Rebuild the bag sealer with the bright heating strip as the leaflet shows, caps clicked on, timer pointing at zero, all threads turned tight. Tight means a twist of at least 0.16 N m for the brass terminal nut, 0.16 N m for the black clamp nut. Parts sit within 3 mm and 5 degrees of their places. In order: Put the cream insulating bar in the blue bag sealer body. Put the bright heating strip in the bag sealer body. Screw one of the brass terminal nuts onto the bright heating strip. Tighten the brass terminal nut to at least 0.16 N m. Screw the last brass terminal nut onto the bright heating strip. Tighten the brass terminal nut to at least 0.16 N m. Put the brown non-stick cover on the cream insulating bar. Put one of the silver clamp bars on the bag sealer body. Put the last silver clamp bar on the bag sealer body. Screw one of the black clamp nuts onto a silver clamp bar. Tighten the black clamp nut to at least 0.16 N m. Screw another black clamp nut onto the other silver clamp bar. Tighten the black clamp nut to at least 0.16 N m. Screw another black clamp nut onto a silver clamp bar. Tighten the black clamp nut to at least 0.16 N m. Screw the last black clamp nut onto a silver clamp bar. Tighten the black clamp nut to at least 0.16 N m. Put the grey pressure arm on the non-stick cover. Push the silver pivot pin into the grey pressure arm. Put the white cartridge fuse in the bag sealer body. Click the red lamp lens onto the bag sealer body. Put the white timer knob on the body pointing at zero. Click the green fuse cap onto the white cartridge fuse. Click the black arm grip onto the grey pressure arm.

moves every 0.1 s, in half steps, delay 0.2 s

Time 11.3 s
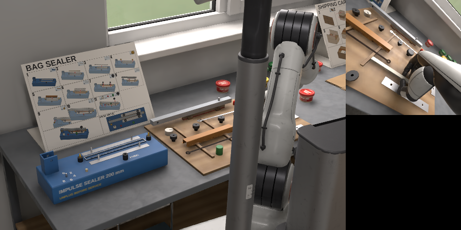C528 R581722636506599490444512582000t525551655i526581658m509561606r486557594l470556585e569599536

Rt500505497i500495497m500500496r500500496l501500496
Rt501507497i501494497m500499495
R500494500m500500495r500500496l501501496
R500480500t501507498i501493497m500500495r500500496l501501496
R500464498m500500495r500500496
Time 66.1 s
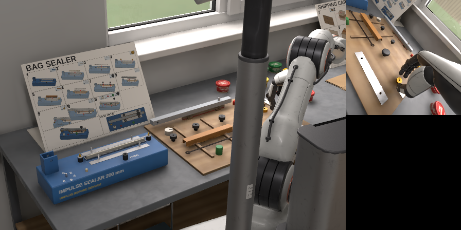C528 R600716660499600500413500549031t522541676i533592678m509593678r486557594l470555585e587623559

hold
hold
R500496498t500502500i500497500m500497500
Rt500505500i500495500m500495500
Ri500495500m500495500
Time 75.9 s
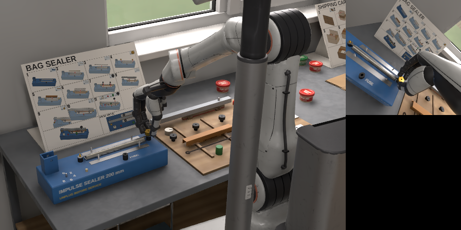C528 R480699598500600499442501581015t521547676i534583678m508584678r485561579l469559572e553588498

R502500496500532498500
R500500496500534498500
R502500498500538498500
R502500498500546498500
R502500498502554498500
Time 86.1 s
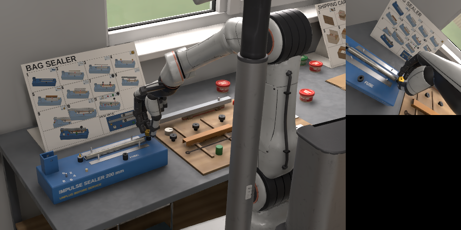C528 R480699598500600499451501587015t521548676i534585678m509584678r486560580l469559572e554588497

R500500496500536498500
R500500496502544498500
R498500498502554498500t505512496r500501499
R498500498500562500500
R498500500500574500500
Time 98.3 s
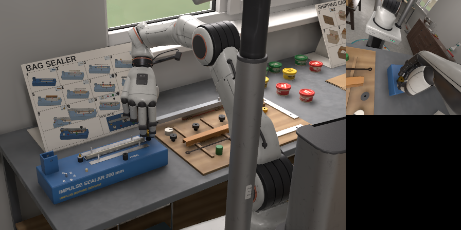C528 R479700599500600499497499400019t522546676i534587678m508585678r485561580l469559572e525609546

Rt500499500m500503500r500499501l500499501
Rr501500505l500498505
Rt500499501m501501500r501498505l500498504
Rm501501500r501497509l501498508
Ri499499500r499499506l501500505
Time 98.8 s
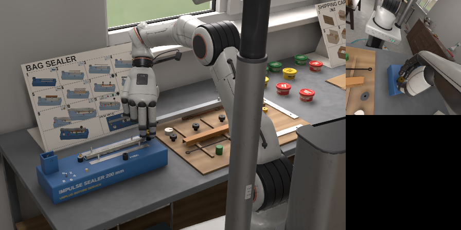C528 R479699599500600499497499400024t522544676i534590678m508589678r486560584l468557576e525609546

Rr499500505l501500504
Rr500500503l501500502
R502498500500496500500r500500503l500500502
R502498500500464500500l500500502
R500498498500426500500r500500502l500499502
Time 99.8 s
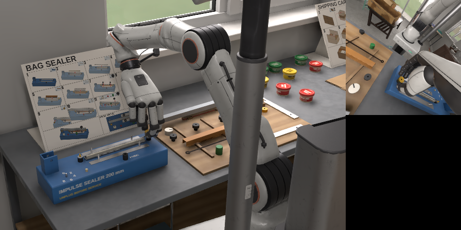C528 R479699599498600500566501425025t521543677i533589678m509590678r486557594l470556584e517610541

R500498498502400496500
R502500498502398498500
R502500496502400500500t500503500i500497500m500497500
R502498496502402500500t500506500i500494500m500495500
R502496496502406500500i500494500m500495500
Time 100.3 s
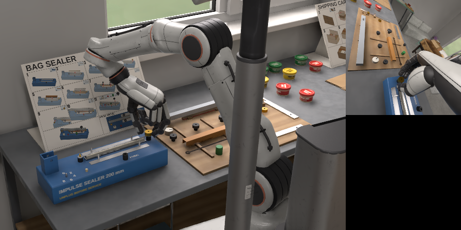C528 R479700598500600499600500509025t521543677i533589678m509590678r486557594l470555585e521599525

R502496498502438500500t500506500i500494500m500495500
Rt500504499i500497499m500499500
Rt500510497i499494497m500497498r500501497l500500498
Rt501515495i498492497m500495497r500500496l501500496
R502498498502504500500t501516495i498491497m499494497r500500496l501501496
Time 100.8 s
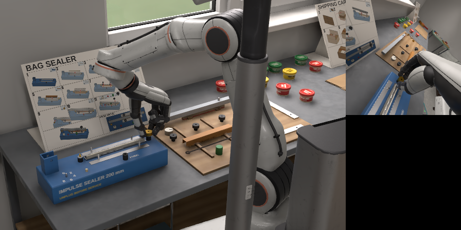C528 R479700598501600499580500560017t522547678i534585679m509585679r486557594l470555585e530593516

R502496500500538500500t502516495i498490497m499493497r500500496l501501496
R502496502500576502500t501511497i499491497m500495498r500500496l501501496
R502498502500594500500r500501496
R502498502500600500500t502513496i498491497m500495498r500501496l500501497
R502498502498602500500t502515495i498490497r500501496l500501497
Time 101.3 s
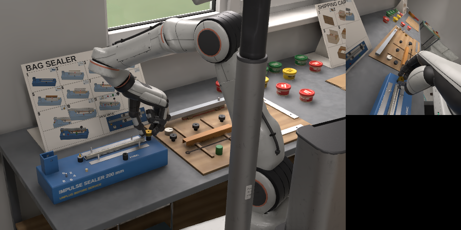C528 R479700598500600500596500527015t521548677i534585678m509584677r486557587l470557578e521599524

R502498502498600500500t502516495m500494498r500501496l500501497
R502498502498600500500m500494498r499501496l500501497
R504498502498600502500r499501497
R504498502500600502500
R506498502500600502500r500502499l500501499
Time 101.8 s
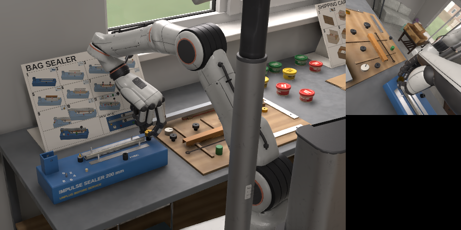C528 R479700598501600500578499438014t521549677i535585678m509584678r486559581l469558574e516610541

R506498500500598504500
R506496500500592504500t502513496i498492497m500495498
R504496500498560504500t501505499i499497499m500498499r500499500
R504496500498524504500t501500500i500501500m500501500l500499501
Rt501499500i500502500m500501500
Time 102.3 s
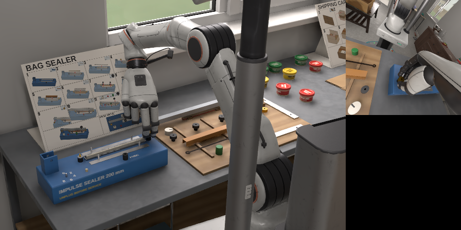C528 R479700599501600499499499400015t521548677i535584678m509584678r486560580l469560572e525610546

Rt501499500i500502500m500502500
Rt500498500i500502500m500502500
Rt500496500i500504500m500504500l501500500
hold
Rt500498500m500502500r500499503l501498503
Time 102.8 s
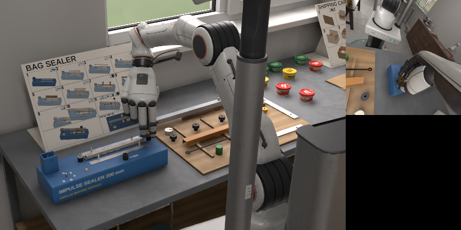C528 R479699599500600499497499400021t521545677i535588679m509587678r486559580l468559573e525609546

Ri499500500r500498509l501497504
Rl501498508
Rr500499505
Rr500500503l501500503
Rr500500503l500500502
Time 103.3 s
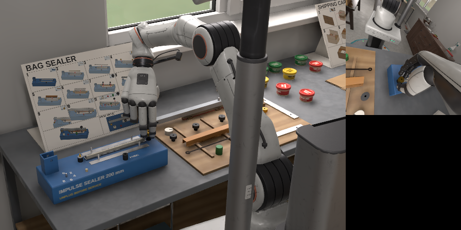C528 R480699599500600499497499400026t521543677i534590678m509590678r486557588l469556579e525609546

Rl500500503
R502498498502496500500r500500503
R502498498502462500500r500500503l501500502
R500496498500424500500
R496498498500404500500
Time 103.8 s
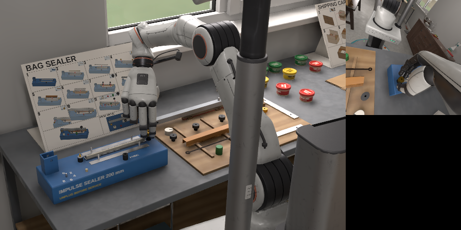C528 R480699599500600500509500400026t521543677i534590678m509590678r486557593l469556584e524610546

R498500498500398498500
R500500498500396496500
R500498496502394496500
R500498496502394498500
R500496498502396498500
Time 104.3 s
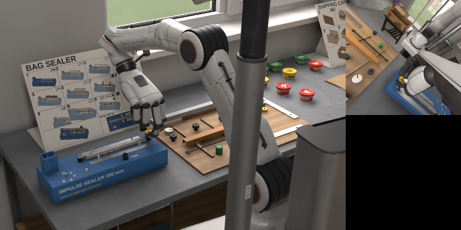C528 R479699598499600499586501449026t521543677i534590678m509590678r486557594l470556584e516608538

R502496498502396498500
R502496496502394498500
R502496496502396500500
R502496498502396500500
R502498498502396500500
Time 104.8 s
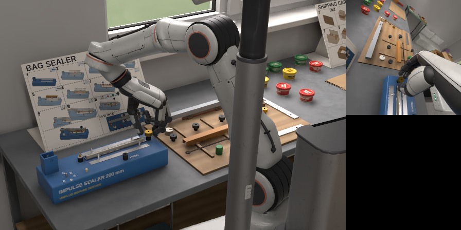C528 R479699598500600499594500535026t521543677i534590678m509590678r486557594l470556584e526596519

R502498496502396502500
R504496496502400502500
R506496496502402502500
R504496498502416504500
R502496498500432504500
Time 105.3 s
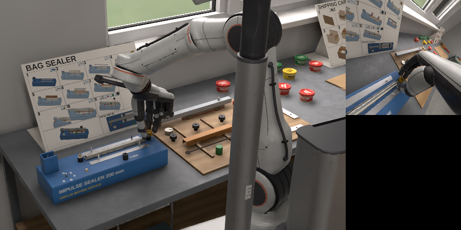C528 R480700598502600499525501597026t521543677i534590678m509590678r486557594l470556584e546588503

R502496498500440504500
R504496500502448504500
R504496502502458504500
R502498502500464502500
R502498502500468502500
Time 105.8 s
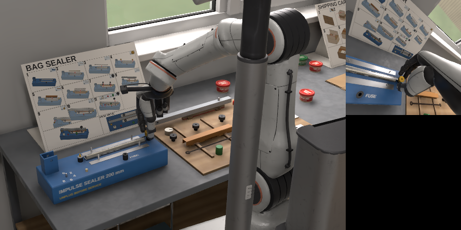C528 R480700598502600499466501594026t521543677i534590678m509590678r486557594l470556584e553588497

R502498502500470502500
R504498500500470502500
R502498500500470502500
R502498500500468502500
R502498502498466502500
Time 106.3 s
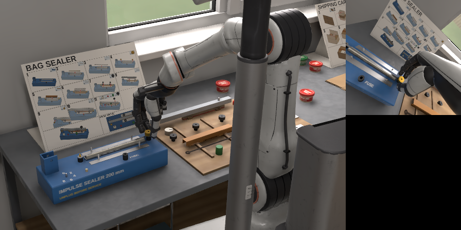C528 R480700598502600500439501579026t521543677i534590678m509590678r486557594l470556584e553588498

R502498502498464502500
R500498502500460502500
R500498500500454502500
R502498502498450504500
R504502502498450508500
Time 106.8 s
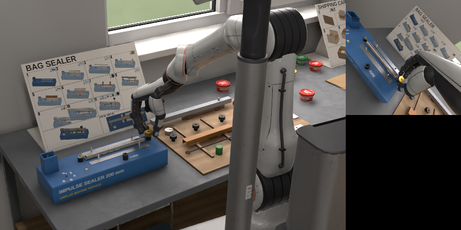C528 R480699598501600501413501549026t521543677i534590678m509590678r486557594l470556584e551588503

R506504502501448512500
R506504502501442514500t501504500i500496500m500497500
R502502502498430510500t501506500i500494500m500495500
R500500504498418504500t500506500i500493500m500495500
R502500504496440500500t500502500i500493500m500495500
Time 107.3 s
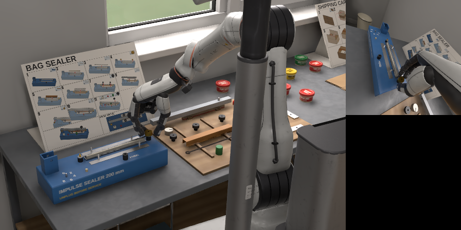C528 R480700598493600501400493503022t521545677i534588679m509588678r486557594l470556584e547591518

R502502502496476498500t500500499i500498499m500494499
Rt500505498i499495498m500498499
Rt501517495i498491497m499494497r500501497l500500498
R504500498498502500500t502527491i497486495m499490495r500500496l500500496
R504498498498524500500t503530489i497484494m499488494r500500496l501500496
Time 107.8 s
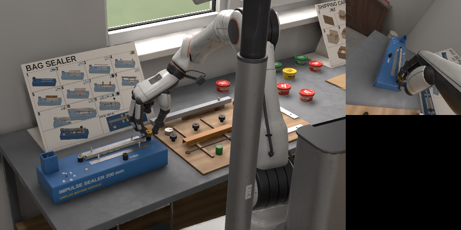C528 R480700598492600498405492469015t521548676i534584678m509583678r486557594l470556584e544594527

R502498496500550500500t502521493i497487496m500491496r500500496l501501496
R502498496502564500500t503522493i497487496m500490496r500500496l501501496
R502498496502570500500t504525492i497486495m500489495r500500496
R502498496502570500500t505528490i497484494m499488494r499501496l500501497
R502498496502570500500t506529489m499487494r499501496l500501497
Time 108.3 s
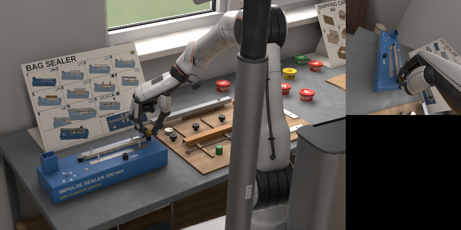C528 R480700598492600499400492505012t520549676i534583679m509583678r486557587l470557578e548590514

R502498496502560500500r500501496l500501497
R502498496504550500500r500501496l500501497
R502500496504544500500
R502498498502536500500
R502498498502528498500t508528490i496484494m500485493r499502499l500501499
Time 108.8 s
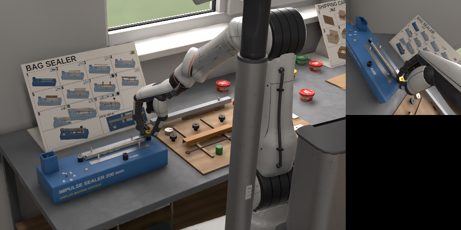C528 R480700598493600503419493558011t519551676i535582678m508584678r486558581l469558573e553588499

R502498500502524498500
R502498500502522500500
R502498500500520500500t509528490i495484494r500502499
R502498498500520500500
R502498498500520500500
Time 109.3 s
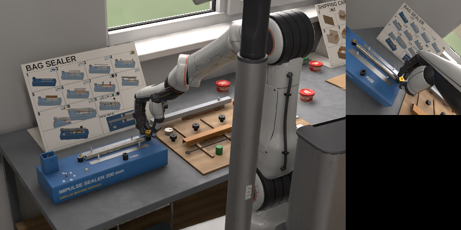C528 R480700598495600505436493577011t518550676i535582678m509584678r486560580l469560572e555588495

R502498498500520498500t511528490
R500498498500520498500
R502498498500522500500
R502498498500522500500
R502498498500522500500
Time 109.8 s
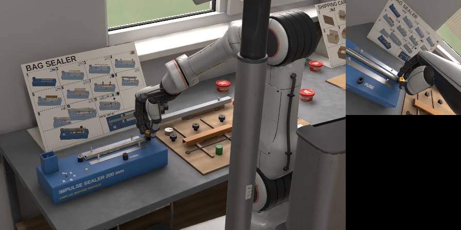C528 R480700598496600506452493587012t518550676i535582678m509584678r486561579l469560572e555588494

R502498498500522498500t513529490
R502498500500520498500
R502498500500512500500
R502498500500506500500
hold
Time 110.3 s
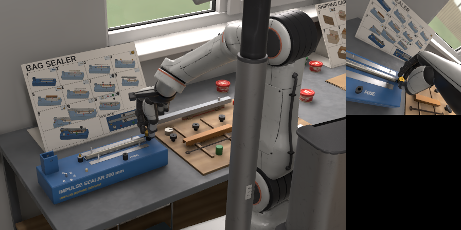C528 R480700598498600507466493594012t518550676i535582678m509584678r486561579l469560572e555588495

Rt514529489i496483493
R502500498500506500500
R502500498500524500500
R500500498500544500500
R500500500500554498500
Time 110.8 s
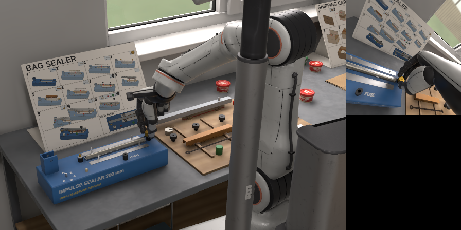C528 R480700598498600507470493595012t519550676i535581678m509585678r486561579l469560572e555588496

R500498500502556498500t515529489m498483492
R500498500502536498500
R502500500500514500500
R502498500
Rt517530489
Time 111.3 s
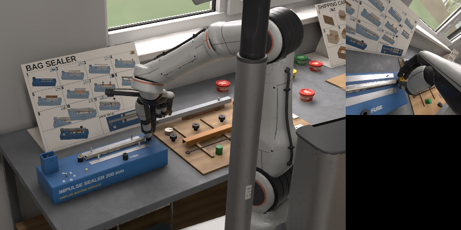C528 R480700598501600508508492599012t518550676i536581678m508585678r486561579l469560572e549588500

Rt514524492i496487495m500486494
Rt505509498i498495499m500495498
Rt500499500i500501500m500501500
Rt500499500i500501500
Rt501498500i500502500m500501500
Rt501498500i500502500m500502500
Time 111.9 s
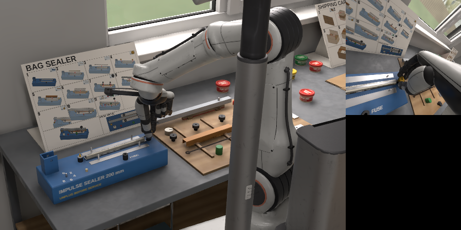C528 R479700598501600508508492599015t517548676i536583678m508587678r486561579l469560572e549588500

R502500500500502500500t502495500i500506500m500505500r500499501l500499501
Rt503495499i499507499m500505499r500498506l501498505
Rt503497500i498506499m501502499r500498505l500498504
Ri498502500m501499500r500498509l501498508
Rr500500506l500500505
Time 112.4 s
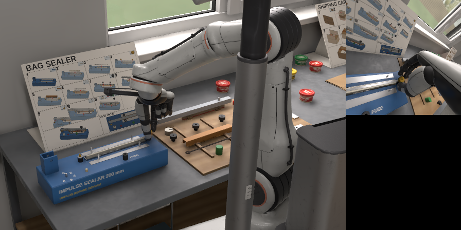C528 R480700598501600508509492599027t520543676i535590678m508592678r486559584l469558576e549588501

Rr500500505l500501504
Rt501500500r500500503l500500502
Rr500500503
Rr500499502l501499501
R502496500r500499502l501499501
R506478502l501499502
R514460507500498500500t500498500i500502500m500503500
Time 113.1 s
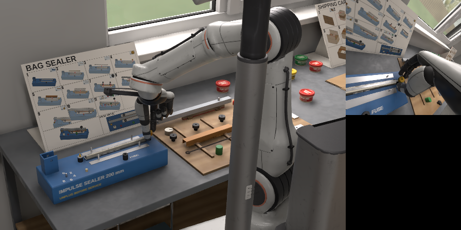C528 R480700598501600508509492599026t521543676i534590678m509590678r486558593l469557583e549588500

R539464528500488500500
R566482549498476500500t500498500m500502500
R583498558498472500500
R587504560498472500500
R577506552500476500500
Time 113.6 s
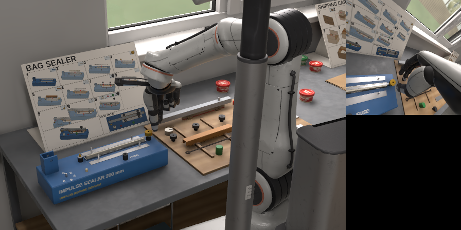C528 R492694607500600506494494600031t521541676i534592678m509593678r486557594l470556584e555588495

R562504543502482502500
R554502537502486500500
R552502536502486500500
R552504536502486500500
R550504534502486498500
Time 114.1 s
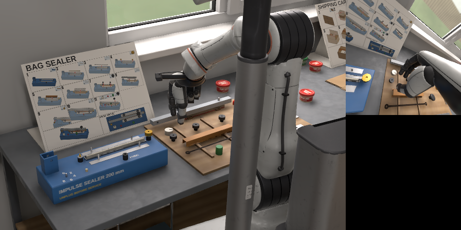C528 R508696618499600505476495597031t521540676i534592678m509593678r486557594l470556584e554588497

R548504534500486498500
R550504534500486500500
R554504535500484500500
R554504537500482498500
R558504541500482498500
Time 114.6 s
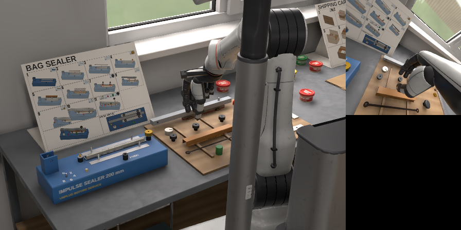C528 R521697627498600504462496592031t521540676i534592678m509593678r486557594l470556584e553588505

R570506549500478500500
R583508558500474500500
R589510564500472498500
R589510564498470498500
R589510564498468498500
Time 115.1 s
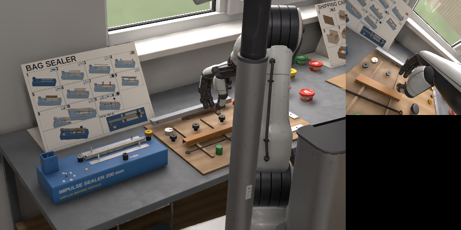C528 R538698640498600503445496583031t521540676i534592678m509593678r486557594l470556584e557592523

R585508560500468500500
R583508558500474500500
R581510558500482498500
R579512556500480498500
R579514556500474498500
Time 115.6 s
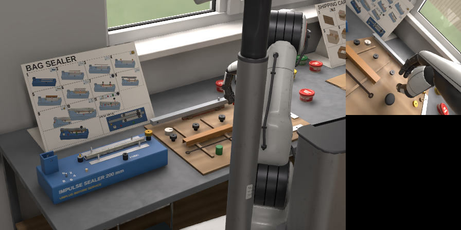C528 R561701657498600501424498565031t521540676i534592678m509593678r486557594l470556584e568605546

R571514551500474498500
R562514545500478498500
R554514539500480498500
R539522528500486498500
R525528517
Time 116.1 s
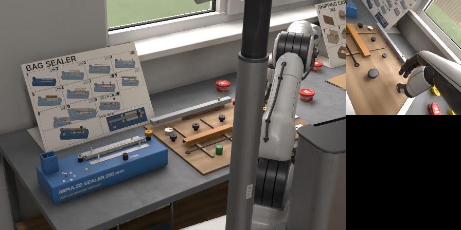C528 R581705671499600500411499546031t521540676i534592678m509593678r486557594l470556584e580628566

R510516506
R502504500
hold
hold
hold
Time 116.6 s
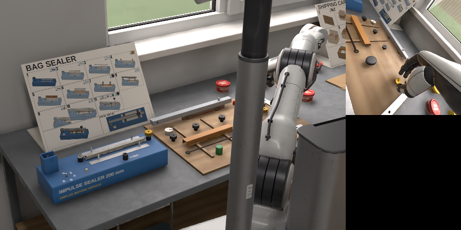C528 R586710674500600500409500542031t521540676i534592678m509593678r486557594l470556584e582634569

hold
R496496498500498500500
hold
hold
hold
R500512496
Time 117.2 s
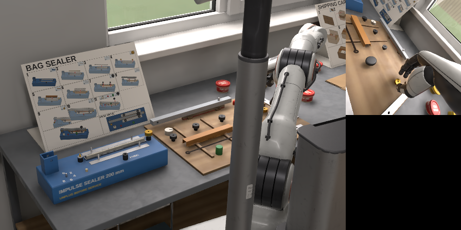C528 R585710674500600499409500541031t521540676i534592678m509593678r486557594l470556584e582635569

R502528496502502500500
R502534498
R500526498
R498514498
hold
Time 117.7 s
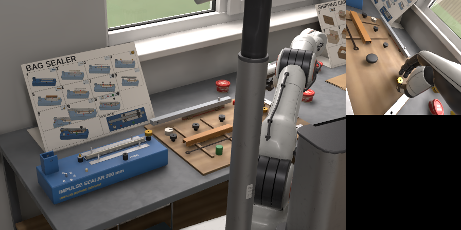C528 R586716674500600500409500542031t521540676i534592678m509593678r486557594l470556584e582635570

hold
Rt500503500i500497500m500497500
Rt500505500i500495500m500495500
Rt500505500i500495500m500495500
Rt500504500i500495500m500494500
Rt500504500i500495500m500495500
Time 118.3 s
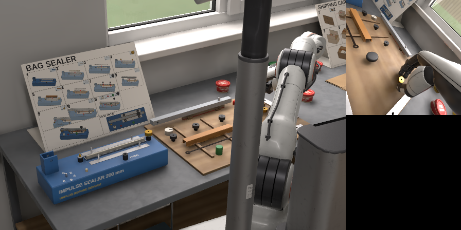C528 R586717674500600500409500542024t521544677i534589678m509589678r486557594l470556584e582635570

Rt500504500i500494500m500494500
Rt500499500i500494500m500500499
Rt500504499i499498499m500498499
Rt501510497i498497498m500496498r500500497l501500498
Rt501513496r500500496l501501496
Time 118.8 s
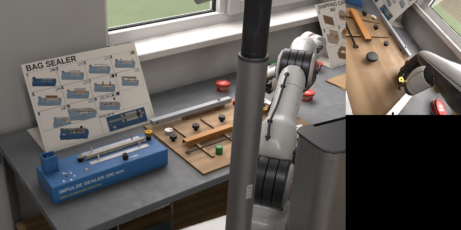C528 R586717674500600500409500542017t521545677i534582679m509584678r486557594l470556584e582635570

R500496498i499496498m499495498r500500496
R500480498i499494499m499494498r500500496l501501496
R500462496t501510498r500500496l501501497
R500454496i499493498r500500496l500501497
R500462498t501511497r500501496l500501497
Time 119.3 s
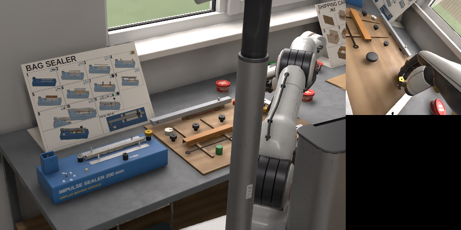C528 R586713674500600500409500542014t521548676i534584679m508583678r486557588l470557579e582634569

R498478498r500501496l500501497
Rt502513497r499501496l500501497
Rr499501496l500501497
Rt502512497r499501497
R496496496500498500500t502513496i498493498m500494497r500502498
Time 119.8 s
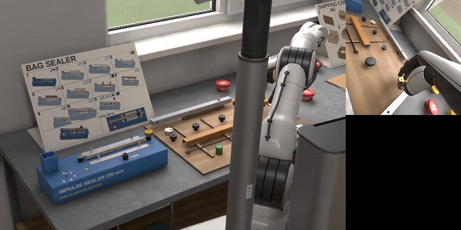C528 R586708674500600500409500542014t521548676i534583678m508583678r486558582l470559574e582633568

R481492485500492500500l500500499
R460486470500486500500r500502499
R438478455500478500500i499492497
R423474446500472500500t501514496
R415476440498468500500
